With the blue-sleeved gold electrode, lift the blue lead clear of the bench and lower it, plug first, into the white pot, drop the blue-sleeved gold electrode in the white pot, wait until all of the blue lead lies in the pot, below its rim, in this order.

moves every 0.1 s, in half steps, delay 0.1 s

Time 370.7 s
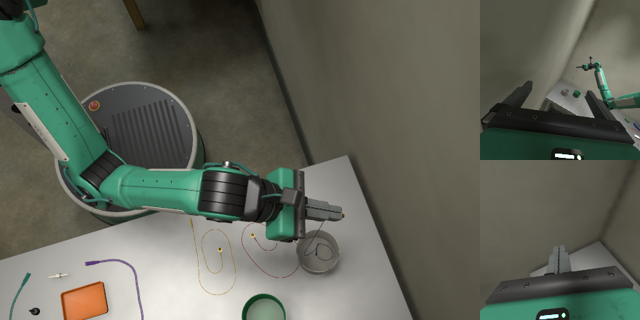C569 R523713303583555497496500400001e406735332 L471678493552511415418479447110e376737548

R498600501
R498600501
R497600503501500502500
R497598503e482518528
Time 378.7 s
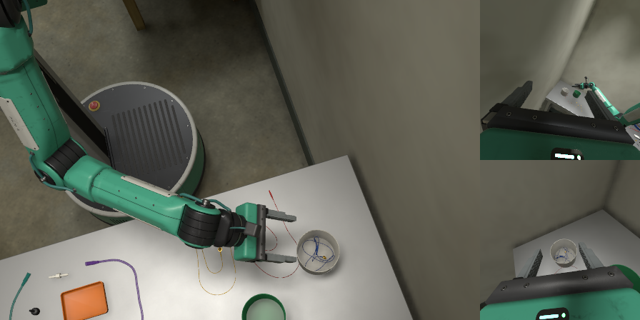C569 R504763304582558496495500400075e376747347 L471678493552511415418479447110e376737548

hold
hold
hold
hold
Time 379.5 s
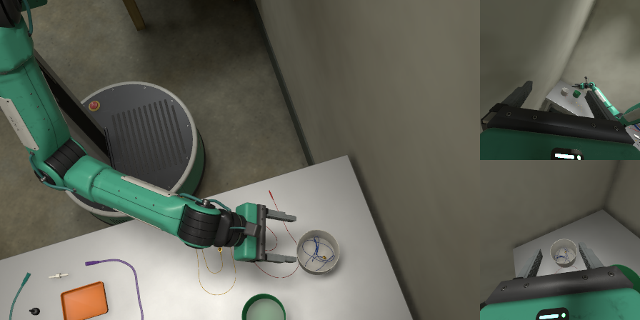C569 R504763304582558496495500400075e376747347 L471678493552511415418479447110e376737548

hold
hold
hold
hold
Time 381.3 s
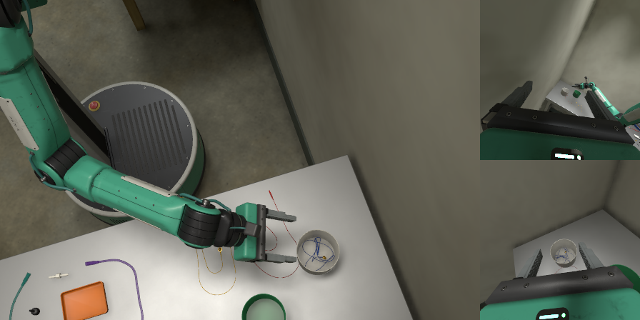C569 R504763304582558496495500400075e376747347 L471678493552511415418479447110e376737548

done
